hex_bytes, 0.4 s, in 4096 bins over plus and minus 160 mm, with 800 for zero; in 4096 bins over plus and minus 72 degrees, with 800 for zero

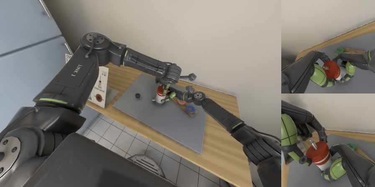R 145 510 411, -84 53 -7, -8 0 100, 52, tips 15 12 124, 24 80 125, 6 80 125, -10 43 56, -22 42 51. L 141 433 410, 0 100 0, -3 0 -100, 62, tips 15 -8 125, 23 -85 126, 5 -85 125, -10 -40 64, -21 -39 58. Base. Camera 586, 0 76 65, 100 0 0

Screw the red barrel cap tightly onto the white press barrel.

8048018058008008009AD8008008008008008008008008008008008008008008008057FB80B7FC7F8CD684F8027E27F380782A7F38098267F78018017E08007F37EC800800800
